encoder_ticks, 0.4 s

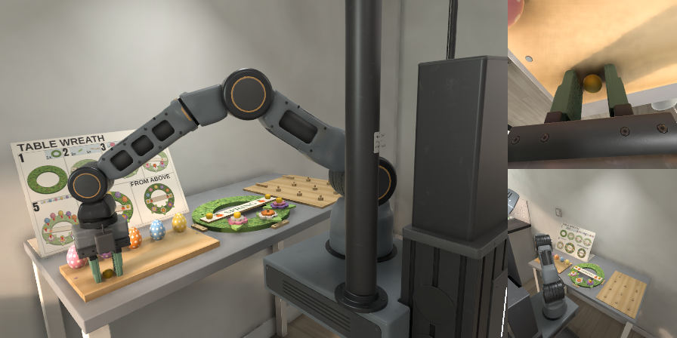R joints -63 46 76 0 59 66, 312 492 19, 0 -1 -100, -6 -100 1, 29. Torso joints 454. Base. Camera -385 625 347, 78 -58 -21, -61 -79 -6
1332,2567,2913,2047,2716,2802,29,454,0,0,2048

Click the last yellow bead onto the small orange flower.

1332,2567,2912,2047,2716,2803,9,454,0,0,2048
